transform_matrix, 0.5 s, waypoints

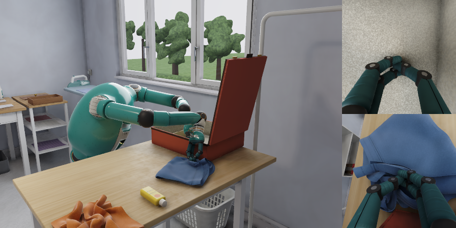R 638 -284 39, -1 -62 -79, -85 41 -32, 0, tips 0 2 142, 12 5 143, -12 5 148. L 598 -65 18, 32 -18 -93, -49 -87 0, 0, tips 0 -5 139, 12 -2 145, -12 11 137. Base. Camera 909 -1606 624, -27 93 -25, 96 28 -1
right matrix: -0.521 -0.853 -0.006 0.638 -0.669 0.413 -0.617 -0.284 0.529 -0.318 -0.787 0.039; gripper: 0.000; thumb: 0.000 0.002 0.142; index: 0.012 0.005 0.143; middle: -0.012 0.005 0.148
left matrix: 0.810 -0.492 0.320 0.598 -0.456 -0.871 -0.185 -0.065 0.370 0.004 -0.929 0.018; gripper: 0.000; thumb: 0.000 -0.005 0.139; index: 0.012 -0.002 0.145; middle: -0.012 0.011 0.137
base: 0.000 0.000 0.000

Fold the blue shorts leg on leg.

right matrix: -0.533 -0.845 -0.053 0.632 -0.609 0.426 -0.669 -0.296 0.587 -0.324 -0.741 0.041; thumb: 0.000 0.022 0.129; index: 0.012 -0.007 0.138; middle: -0.012 -0.019 0.134
left matrix: 0.816 -0.488 0.310 0.598 -0.459 -0.873 -0.166 -0.060 0.351 -0.007 -0.936 -0.005; gripper: 0.001; thumb: 0.000 -0.005 0.141; index: 0.012 0.002 0.143; middle: -0.012 0.003 0.144
